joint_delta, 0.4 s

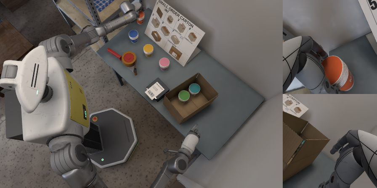R joints 19 57 -51 96 -16 2 69, 626 -232 200, 40 34 -85, 65 55 52, 52, tips 11 4 134, 16 98 136, 7 47 80, -11 43 71. L joints 14 39 6 56 15 -43 34, 562 750 75, 5 6 -100, -71 -70 -7, 46, tips 11 -7 134, 17 -90 135, 7 -47 79, -11 -44 70. Torso joints 901. Base. Camera 389 -329 1374, 1 32 -95, 96 -25 -7

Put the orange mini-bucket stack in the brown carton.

R499500501501500500500499t500500500m500500499r500500499 L479514515583507434506484t500488499i500512499m500500495r500500496 B500500500
